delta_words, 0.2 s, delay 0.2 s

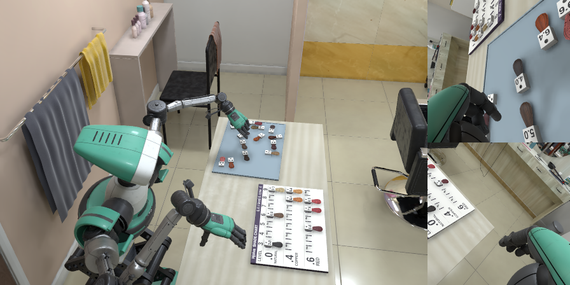R 5 1019 838, 1 100 1, 99 -1 10, 96, tips 15 -12 123, 21 106 124, 4 106 125, -13 107 122, -28 104 102. L 125 1281 1740, 40 89 20, -47 1 88, 29, tips 15 -16 124, 15 -77 125, 6 -44 74, -10 -40 66, -21 -39 59. Base. Camera 2191, -1 61 79, 100 2 0

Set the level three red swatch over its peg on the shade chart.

R right 0t500500500 L left 10 down 21 away 53 tipaway 2 ccw 3 tipright 2 close 1t500500500i500500500m500500500l500500500 B500500500
